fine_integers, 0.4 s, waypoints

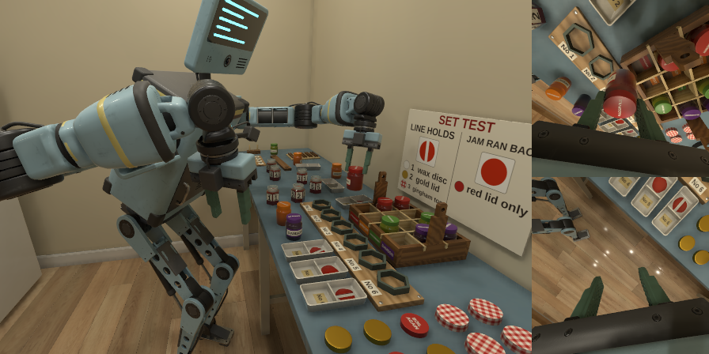R 406 -407 225, 2 19 -98, 99 -10 0, 55. L 619 80 192, -8 -25 -96, 96 -28 -1, 46. Base. Camera 631 -837 460, -32 89 -32, 94 33 -1
40613,-40682,22477,-22323,-20113,-2169,5527,61868,8013,19165,23750,17889,-3279,4619,0,0,0

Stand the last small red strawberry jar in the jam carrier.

40608,-40680,22527,-22372,-20040,-2212,5527,66472,6986,18665,21198,20462,-2923,3625,6,-2,3
